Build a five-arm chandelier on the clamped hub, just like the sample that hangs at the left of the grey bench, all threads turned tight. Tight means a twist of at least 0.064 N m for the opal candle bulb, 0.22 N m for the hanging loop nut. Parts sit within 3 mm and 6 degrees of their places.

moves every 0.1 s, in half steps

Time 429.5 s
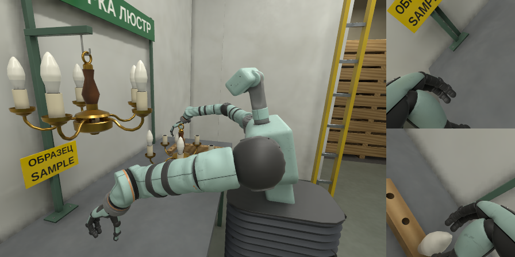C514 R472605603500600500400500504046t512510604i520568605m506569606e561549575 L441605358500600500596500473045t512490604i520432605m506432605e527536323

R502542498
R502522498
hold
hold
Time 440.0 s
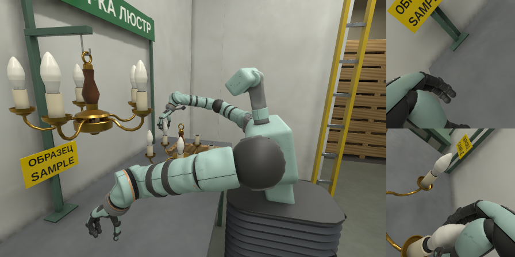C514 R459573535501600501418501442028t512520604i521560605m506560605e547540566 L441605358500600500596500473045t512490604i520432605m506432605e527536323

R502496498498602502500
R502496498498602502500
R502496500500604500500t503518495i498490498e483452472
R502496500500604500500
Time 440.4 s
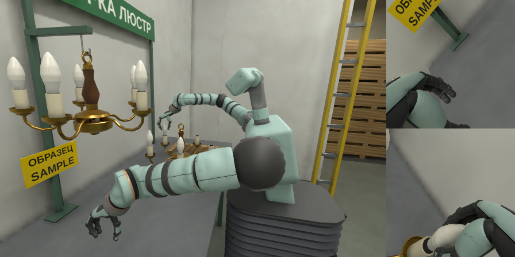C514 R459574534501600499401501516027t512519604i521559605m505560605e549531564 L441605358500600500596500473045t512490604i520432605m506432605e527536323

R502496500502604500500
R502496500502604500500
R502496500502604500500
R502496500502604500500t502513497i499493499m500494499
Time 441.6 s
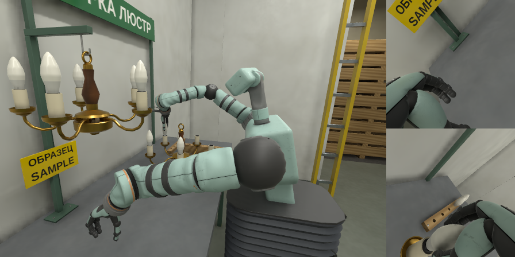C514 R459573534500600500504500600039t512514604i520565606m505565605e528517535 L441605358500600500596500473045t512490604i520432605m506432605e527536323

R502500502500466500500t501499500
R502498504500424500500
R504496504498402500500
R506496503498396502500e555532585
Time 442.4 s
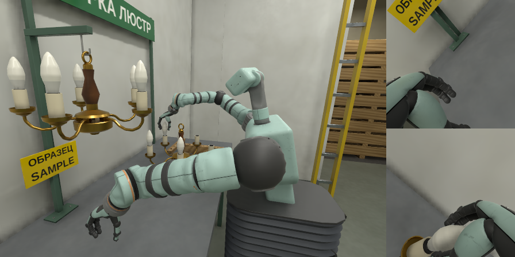C514 R459573534501600501406500534041t513513604i520566606m505566605e547529562 L441606358500600501596500473045t512490604i520432605m506432605e527536323

R502498504496398500500
R502498504498396500500
R502498502498396500500
R502498502496396500500t500502500i500498500m501499500
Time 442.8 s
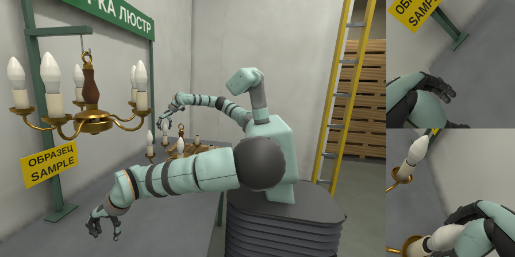C514 R459573534501600501409501458041t513513604i520566606m505566605e549538567 L441605358500600500596500473045t512490604i520432605m506432605e527536323

R502498500496396500500t500505500i500495500m501495500
R502498500498400500500t500505500i500494500
R502498498498432500500t500504500i500494500m500495500
Rt500504500i500499500m500498500
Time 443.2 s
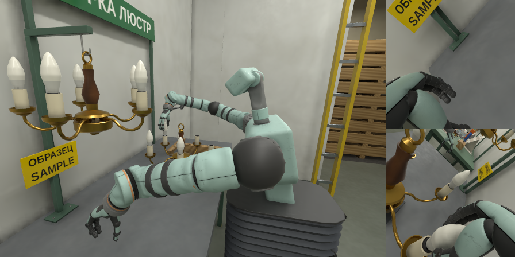C514 R459573534500600500456500410032t513517604i521561606m506562605e538545562 L441606358500600500596500473045t512490604i520432605m506432605e527536323

R504498500500530498500t500501500i499498500
R504498502500576498500t500509498i499496499m500497499
R504496502500598500500t501516496i499491498m499493498
R504496500500604502500t502518495i499490497m499492497
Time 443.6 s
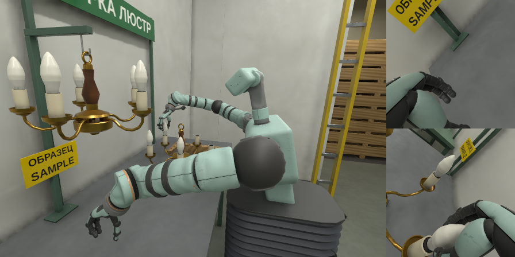C514 R459574535501600501421501439029t512519604i520560605m506561605e546542566 L441605358500600500596500473045t512490604i520432605m506432605e527536323

R502496500500604502500i499489497m499490497
R502494500498602502500t502517496
R502494500498604502500
R502494500500604502500m500492498
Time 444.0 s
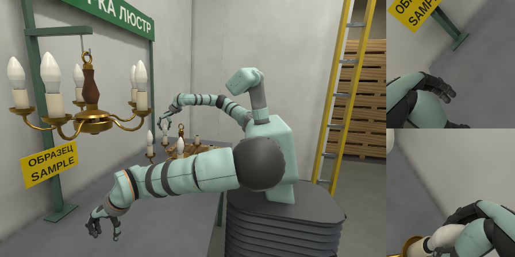C514 R459574534501600499401501512027t513519604i521559605m505559605e549533565 L441606358500600500596500473045t512490604i520432605m506432605e527536323

R502494500502604500500
R502496500502604500500
R502496500502604502500
R502494500502606502500t501515496i498492498m500493498e438452412
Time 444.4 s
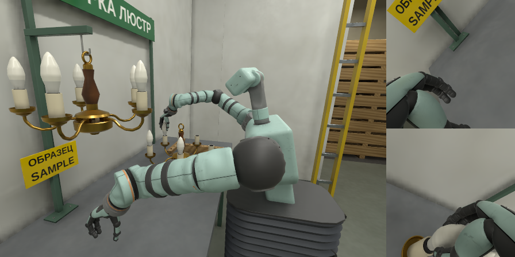C514 R459574534500600499438501579027t513519604i521559605m505559605e539524554 L441606358500600500596500473045t512490604i520432605m506432605e527536323

R502494500502604500500t501506499i499497499m500497499
R502494500502602500500t500499500i500501500m500501500
R502494500502570500500t500499500
R502494500502524500500t500499500i500502500m500502500
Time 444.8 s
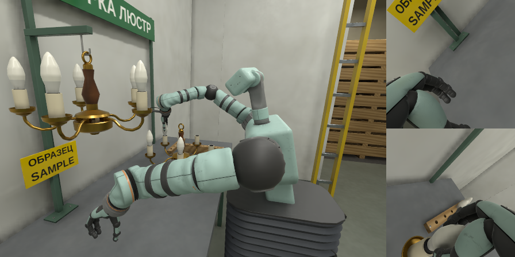C514 R459574534500600500502500600031t512517604i520561605m505561605e529518536 L441606357501600500596500473045t512490604i520432605m506432605e527536323

R504496502502470500500t500498500i500502500m500502500
R506496503500424500500t501495500i500504500m500504500
R506496503498402500500i500504500m500504500
R502496502498398500500
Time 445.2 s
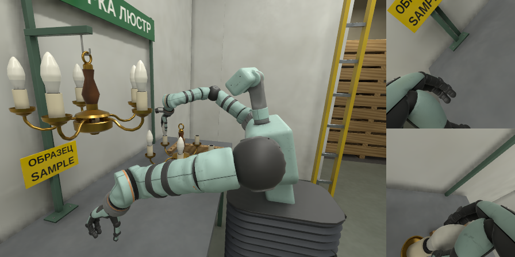C514 R459574534501600500458500591038t513514604i520564605m505565605e536520548 L441605358500600500596500473045t512490604i520432605m506432605e527536323

R502498502500396502500t500499500
R502498502500396502500
R502498502498396500500
R502498502498396500500
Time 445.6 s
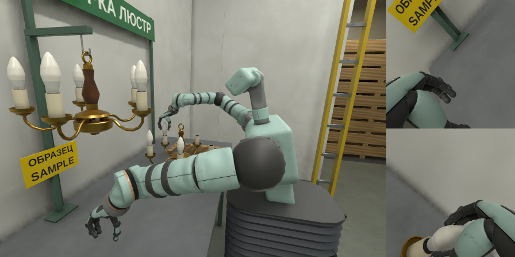C514 R459574534501600501406501534041t513513604i520566605m505566605e547531563 L441606358500600501596500473045t512490604i520432605m506432605e527536323

R502498504498396500500
R502496504498396500500e506538515
R502496502498398500500
R502498500498398500500t500502500i500498500m500498500
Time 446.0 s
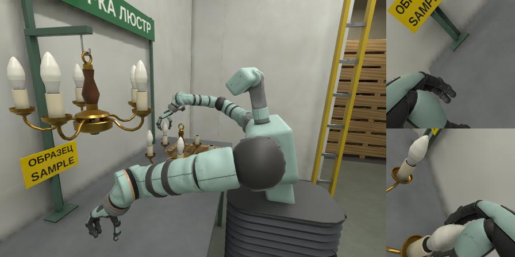C514 R459573535501600501409501458041t513513604i520566605m505566605e549539567 L441605358500600500596500473045t512490604i520432605m506432605e527536323

R500500500496396500500t500505500i500495500m500495500
R500498500496398500500
R502498498498430500500t500504500i500495500m500495500
Rt500504500i499500500m500496500
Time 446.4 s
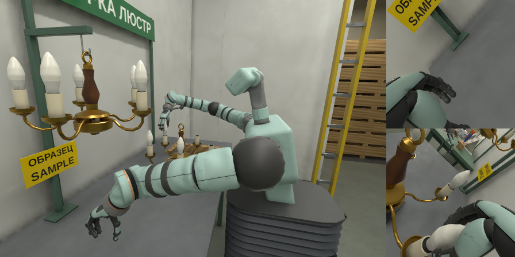C514 R459574534500600500456500410032t513517604i520562605m505561605e538545561 L441606358501600500596500473045t512490604i520432605m506432605e527536323

Rt500501500i499500500m500499500
Rt500509499i499496500m500497499
R504498500500502500500t501516496i499492498m500494497
R502498500500534500500t502518495i499491498m500492497
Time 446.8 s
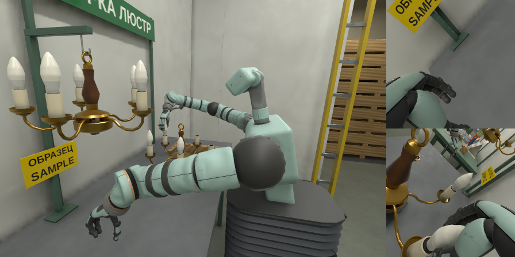C514 R459574534500600500457500410029t513518604i520561605m505560605e537546561 L441605358500600500596500473045t512490604i520432605m506432605e527536323

R502498500500576500500t502519495i499490498m500490497
R504496502500598500500
R504496500498602500500
R504498500498602502500
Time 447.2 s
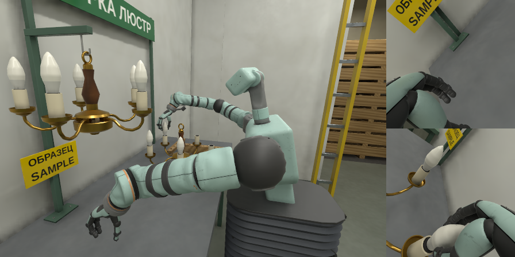C514 R459574534501600500410501456028t513519604i520560605m505559605e548540567 L441605358500600500596500473045t512490604i520432605m506432605e527536323

R504498500500604502500
R502496500500604500500
R502496500500604500500
R502498500502604500500
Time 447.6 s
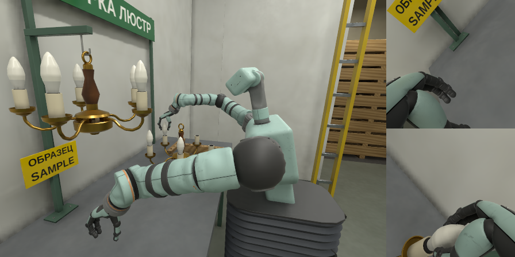C514 R459574534500600499405501532028t513519604i520560605m505559605e547531564 L441606358500600500596500473045t512490604i520432605m506432605e527536323

R502496500502604500500e447452439
R502496500502604500500
R502496500502604500500t502515496i499492498m500493498
R502496500502604500500t501506499i500497499m500497499
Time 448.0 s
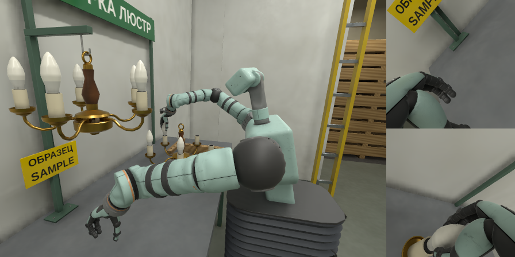C514 R459574534500600499455501590028t513519604i520560605m505559605e536522549 L441606358500600500596500473045t512490604i520432605m506432605e527536323

R502496500502600498500t500499500i500501500m500501500
R502496500502568498500t500499500
Rt500499500i500502500m500502500
R504496502502470500500t500498500i500502500m500502500
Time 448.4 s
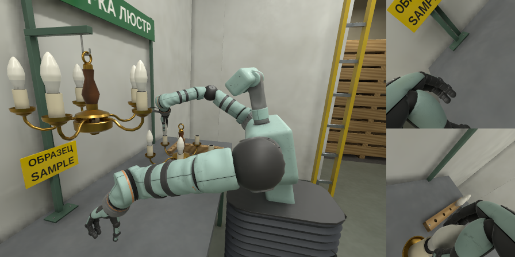C514 R459574534500600500503500600032t512517604i520562605m505562605e528518536 L441606357501600500596500473045t512490604i520432605m506432605e527536323

R506496503500424500500t500495500i500504500m500504500
R506496503500402500500i500504500m500504500
R504498502500396500500
R502498502500396500500
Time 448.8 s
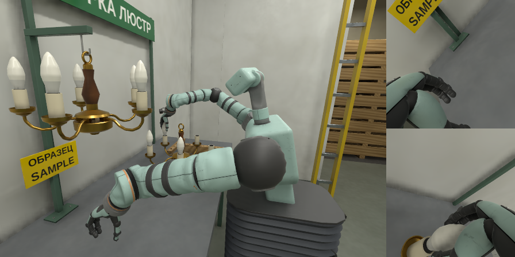C514 R459574534500600500441500581040t512513604i520566605m505566605e538524553 L441605358500600500596500473045t512490604i520432605m506432605e527536323

R502498502498396500500
R502498502498396500500
R502496504498396502500
R502496504498396500500
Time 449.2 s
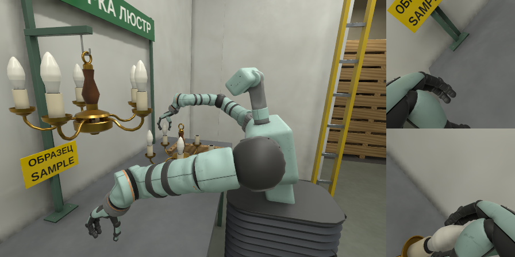C514 R459574534501600500401500515041t512512604i520566605m505566605e548534565 L441606358500600501596500473045t512490604i520432605m506432605e527536323

R502498504498398500500
R502500502498398500500
R500498502498396500500t500502500i500498500m500498500
R500498500498396500500t500506500i500495500m500495500e443532474
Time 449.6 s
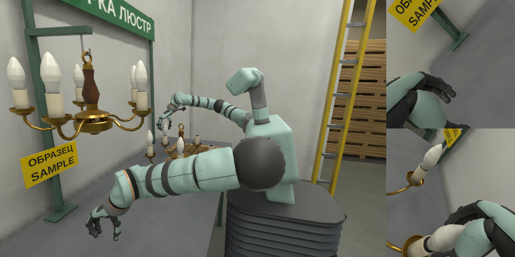C514 R459574535500600501419501441041t512513604i520566605m505566605e546543567 L441605358500600500596500473045t512490604i520432605m506432605e527536323

R502500500498398500500
R502498498498430500500t500505500i500495500m500495500
R502498498498474500500t500504500i499500500m500496500
R504496500500530500500t501505499i500498499m500498499
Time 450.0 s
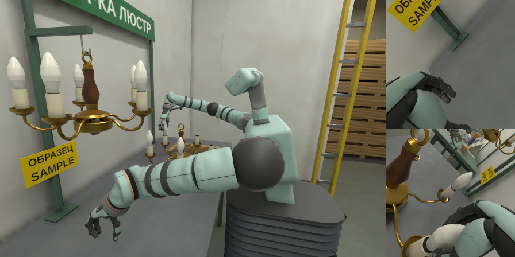C514 R459574534500600500457500410031t513517605i520561605m505561605e537546561 L441606358500600500596500473045t512490604i520432605m506432605e527536323

R506496501500578498500t501512497i499495499m500496498
R506496501500598500500t502519495i499491498m500493497
R504496500500602502500t502517496
R502496498498604502500t502517495i499490498m500491497e528454503 Le496508498
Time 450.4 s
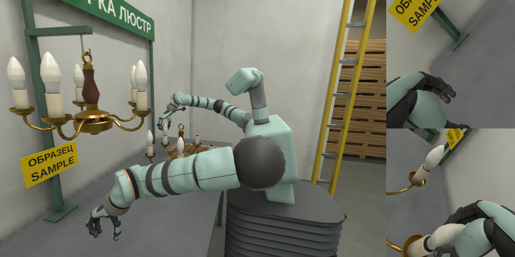C514 R459574535501600501411501455028t512520604i520561605m505560605e548541567 L441605358500600500596500473045t512490604i520432605m506432605e527536323

R502496498498604502500t502517496
R502496498500604500500m500491498
R502496498500604500500
R502496498500604502500
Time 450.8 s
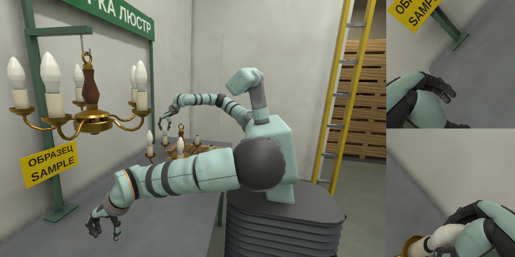C514 R459574534501600499405501532028t512520604i520560605m505560605e547531563 L441605358500600500596500473045t512490604i520432605m506432605e527536323

R502496500502604502500
R502496500502604500500
R500496500502604500500t503515496i499492499m500493498e437456414
R500496500502606500500t501506499i500497500m500497499
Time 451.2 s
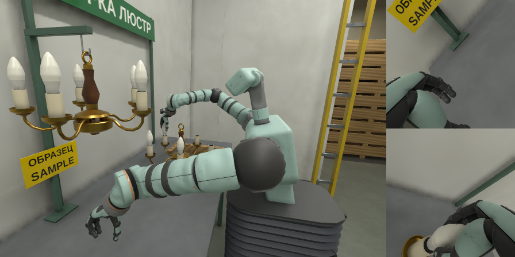C514 R459574534500600499455501589028t512519604i520560605m505560605e536522549 L441605358500600500596500473045t512490604i520432605m506432605e527536323

R502494500502602500500t500499500i500501500m500501500
R502494500502568500500i500501500m500501500
R502494502502528500500t500499500i500502500m500502500
Rt500498500i500502500m500502500
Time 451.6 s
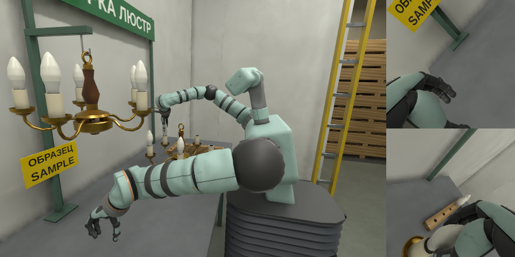C514 R459574534500600500504500600032t511517604i520562605m505562605e528518536 L441606357501600500596500473045t512490604i520432605m506432605e527536323

R504496502t500495500i500505500m500504500
Rt501495500i500503500
hold
R502498502500472500500t501499500
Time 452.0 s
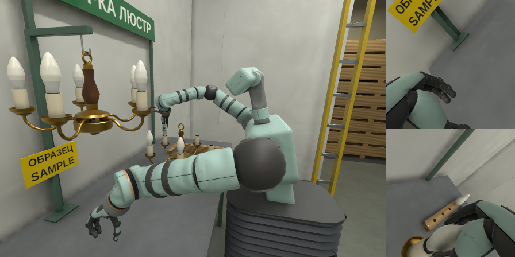C514 R459574534500600500504500600040t512512604i520566605m505566605e528518536 L441606358500600500596500473045t512490604i520432605m506432605e527536323

R502500502500430500500
R504498504500404500500
R506498503498398500500
R504498502498398500500
